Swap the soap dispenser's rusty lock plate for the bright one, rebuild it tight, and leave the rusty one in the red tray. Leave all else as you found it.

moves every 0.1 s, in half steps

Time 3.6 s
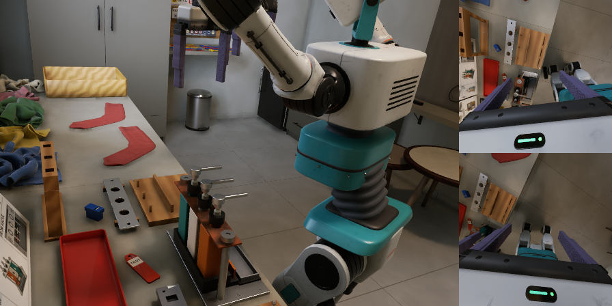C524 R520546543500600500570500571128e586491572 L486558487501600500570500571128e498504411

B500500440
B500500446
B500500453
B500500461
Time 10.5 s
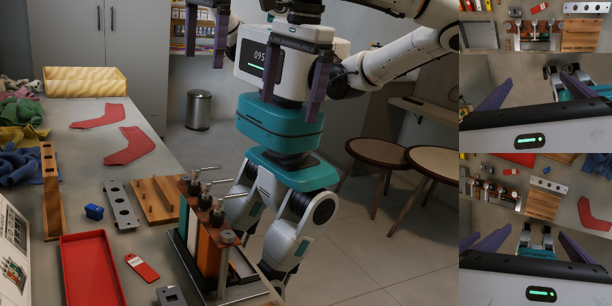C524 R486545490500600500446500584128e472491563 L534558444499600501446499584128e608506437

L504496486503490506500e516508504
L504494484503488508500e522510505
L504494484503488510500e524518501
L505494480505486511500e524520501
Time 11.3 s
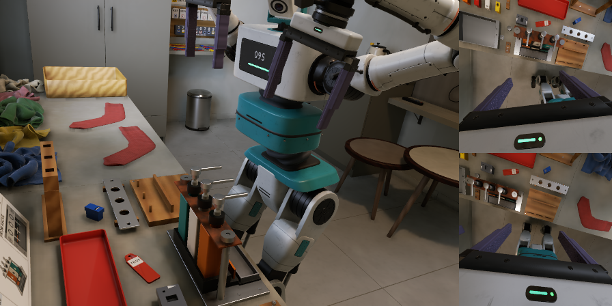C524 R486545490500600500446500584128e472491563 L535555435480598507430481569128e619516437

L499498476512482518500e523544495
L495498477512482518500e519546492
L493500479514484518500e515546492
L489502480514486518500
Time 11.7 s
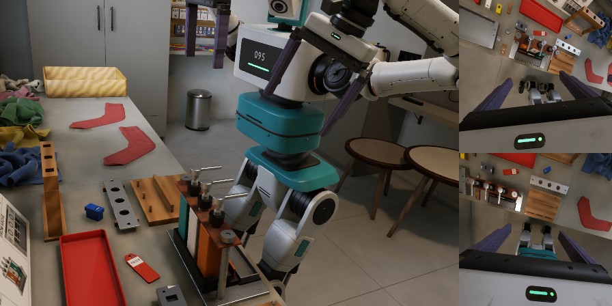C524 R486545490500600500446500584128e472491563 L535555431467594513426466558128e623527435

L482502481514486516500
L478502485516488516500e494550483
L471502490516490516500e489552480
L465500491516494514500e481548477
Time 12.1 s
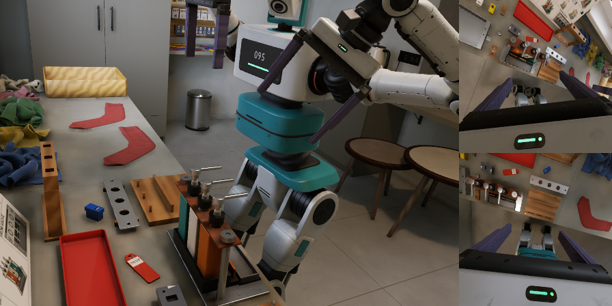C524 R486545490500600500446500584128e472491563 L529555427452585521427448544128e622538432

L460498497514496514500e473540474
L453496502513498512500e467536475
L449494505513500510500e459532474
Re498498500 L446494509511502508500e455522474
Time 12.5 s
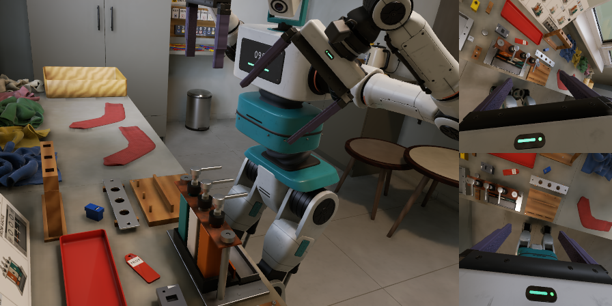C524 R486545490500600500446500584128e472491563 L519555427445578529431437537128e614547426

Re498504500 L444496515505506505500e451512475
Re500504502 L441500520502510502500e445504476
Re500502500 L444510525498516498500e442496478
Re500500502 L450520530493520493500e442488480
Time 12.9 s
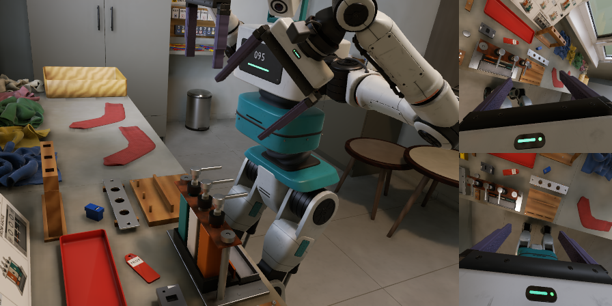C524 R486545490500600500446500584128e472491563 L507555431447577536435436541128e602548421

Re500500502 L456530528487524490500e444480484
L462536527483526488500e449474489
L471538522482526485500e449474491
L478536517482524485500e454474494
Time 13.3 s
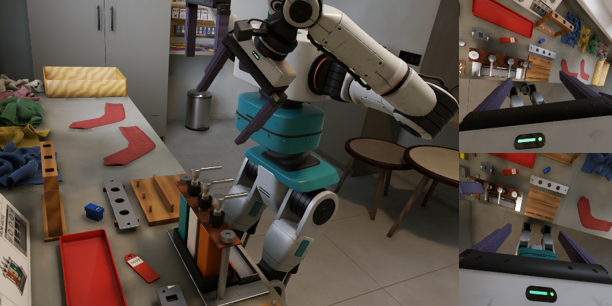C524 R486545490500600500446500584128e472491563 L499562437459584536438446557128e589543418

L482534514480524485500e458466498
L489532509478522485500e464464501
L494528501478520485500e465464503
L497524496480518485500e469462506
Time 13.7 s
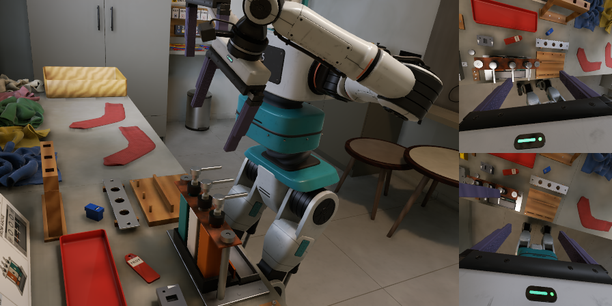C524 R486545490500600500446500584128e472491563 L495570439478594526446466577128e580535418

L499520492480514485500e471462508
L501516490482512487500e477464509
L504512486482512487500e481466509
L506510485483510488500e483470510
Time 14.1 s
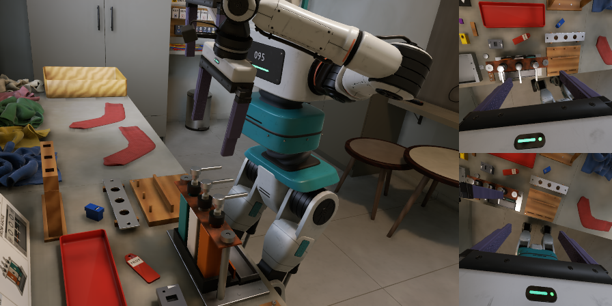C524 R486545490500600500446500584128e472491563 L496573437490599513452484586128e575527420

L506508485485508490500e485470510
L506504485487506492500e489476509
L506502487489506492500e491480507
L506502489491504493500e491484507
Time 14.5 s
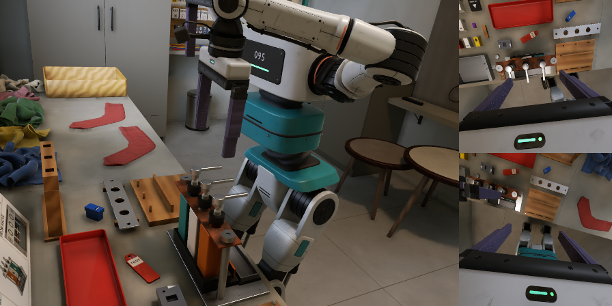C524 R486545490500600500446500584128e472491563 L497575434497600504456495590128e572521422

L503500490493502495500e493488505
L501500494496502497500e497492504
L500500498
hold
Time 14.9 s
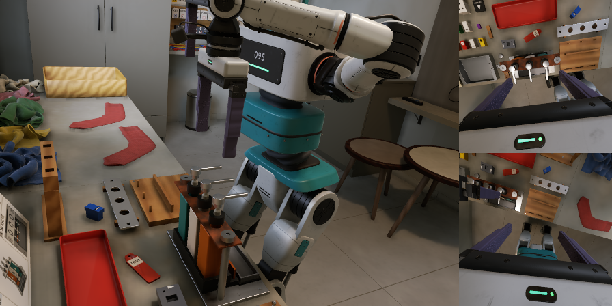C524 R486545490500600500446500584128e472491563 L498575432500600500458500591128e571519423

L500500500
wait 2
R489500521 L497506504500500500460
R478500541 L493510505500500500460
R470500560e470492560 L491510509498500500460
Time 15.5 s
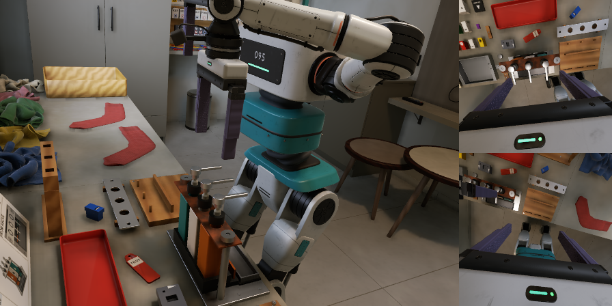C524 R484545494500600500446500584128e469491567 L497576433500600500458500591120e571520423

R464500570e468494570 L491512509498500500460
R464500574e470500575 L491512507500500500460
R464500576e472504575 L491512507502500500460
R462500576e474506573 L489518509500500500477
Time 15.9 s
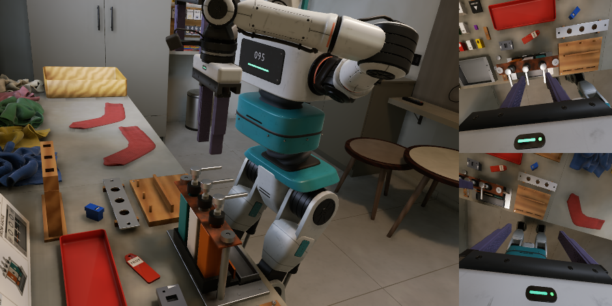C524 R476546511500600499446501584128e463490584 L495579434500600500458500591048e569520423

R462500574e476510571 L486524512500500500500
R462500574e480514570 L486526514
R462500574e482518570 L486526512
R462498576e484520571 L484524512
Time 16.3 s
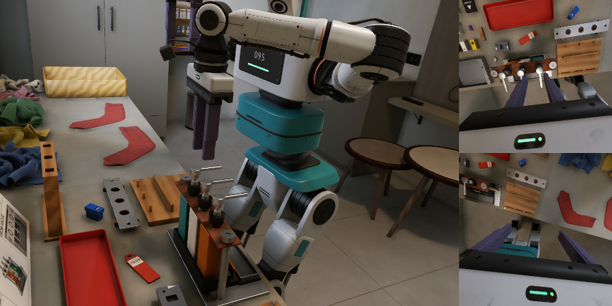C524 R467546527500600499446501584128e458494601 L492584437500600500458500591044e565521423

R462498576e489522569 L484528512
R464500574e493526568 L488544511
R464500574e495528566 L493558505
R462500574e495530564 L496552501
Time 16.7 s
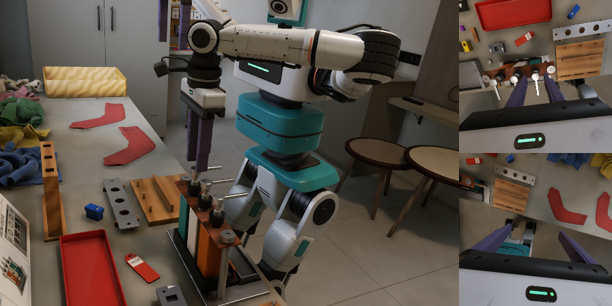C524 R459545544500600499446501584128e456500617 L489594439500600500458500591044e562524422

R462500574e498532560 L498534502
R462500574e500534559 L500516500
R464500572e503534553
R470500560
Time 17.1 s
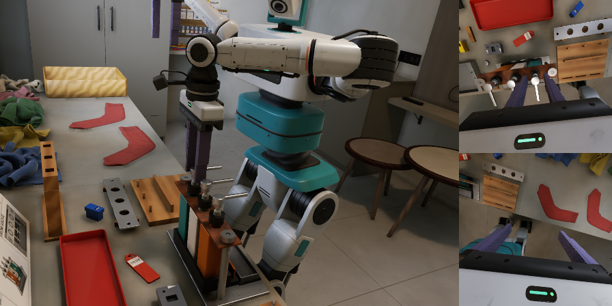C524 R451546561500600499446501584128e456507630 L489598439500600500458500591044e562525422

R478500545
R487500524 L500500500
hold
hold
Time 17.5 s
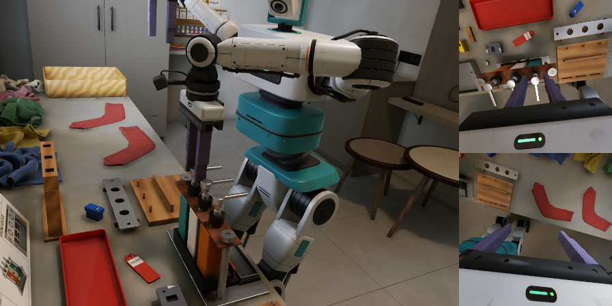C524 R448546567500600500446500584128e457511634 L489598439500600500458500591044e562525422

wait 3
L500500500500500500460
L500500500500500500460
L500500500500500500460
hold
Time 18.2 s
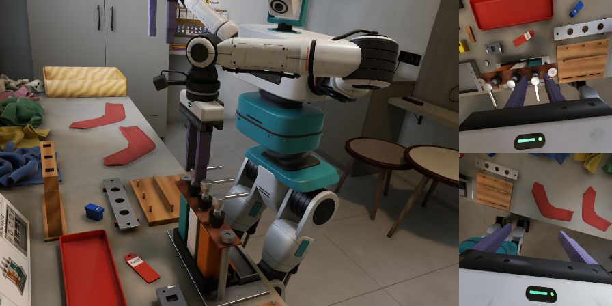C524 R448546567500600500446500584128e457511634 L489598439500600500458500591044e562525422

hold
L500500500500500500471
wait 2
L500490500
L500476500
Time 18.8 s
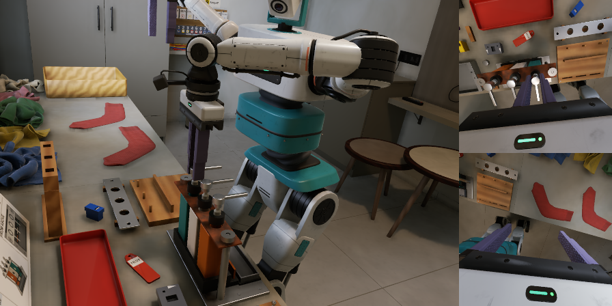C524 R448546567500600500446500584128e457511634 L489598439500600500458500591022e562525422

L495452509
L485426522
L467442550
L441480581e427474533
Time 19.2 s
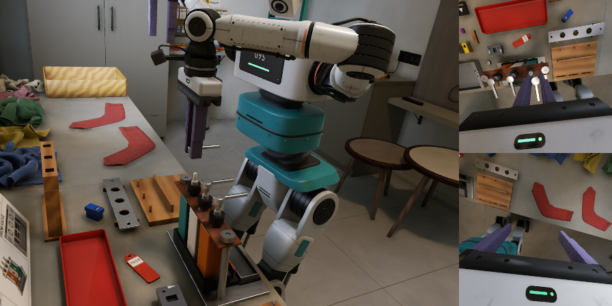C524 R448545567500600500446500584128e457511634 L485587445500600500458500591022e558521425

L428512599e410482542
L426534603e407498544
L430554598e411512545
L435572590502500502500e417522545
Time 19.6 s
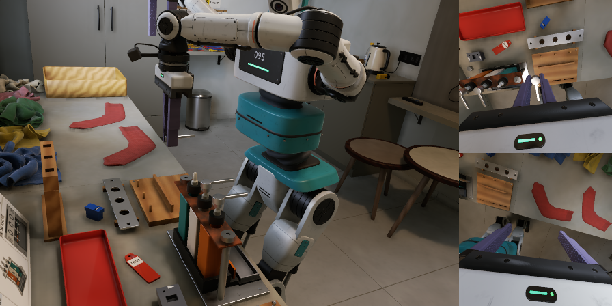C524 R448546567500600500446500584128e457511634 L470593467501600499458501591022e537519435

L438582584
L440584583
L440584583
L440586583
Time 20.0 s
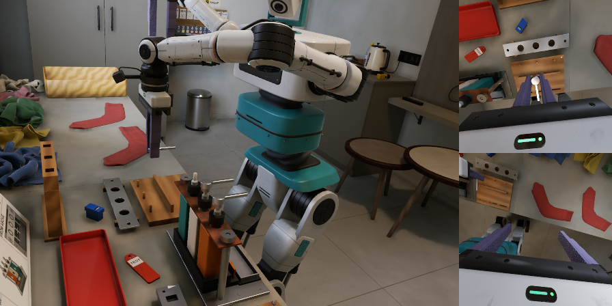C524 R448546567500600500446500584128e457511634 L456611486501600500458501591022e519528448

L443588575
L453590562
L468582540
L486568516
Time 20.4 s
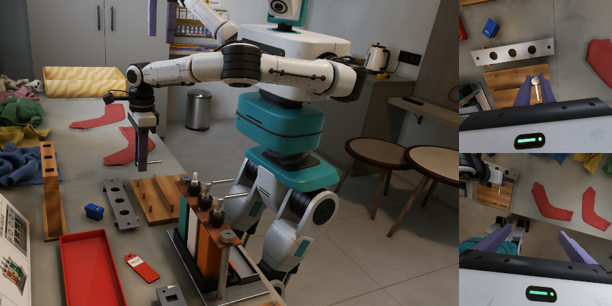C524 R448546567500600500446500584128e457511634 L447627500501600500458501591022e507541462

L498546502
L500520498
hold
hold
